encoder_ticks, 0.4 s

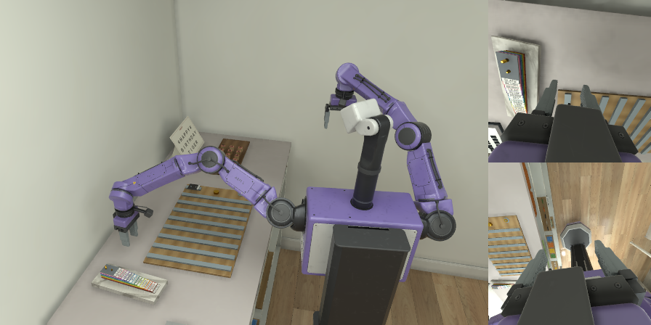R joints 146 -11 47 44 30 -132 89, 489 30 1268, 0 0 -100, 0 -100 0, 94. L joints 139 50 -85 68 63 -77 -6, 114 800 941, 0 1 -100, 98 -21 0, 47. Torso joints 729. Base. Camera -972 280 1998, 84 7 -54, 9 -100 1
3714,1924,2578,2547,2393,552,3056,94,3625,2620,1083,2818,2770,1172,1978,47,729,0,0,2048

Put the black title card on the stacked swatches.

3713,1923,2578,2543,2396,547,3059,94,3542,2462,1214,2916,2769,1220,2092,47,728,0,0,2048
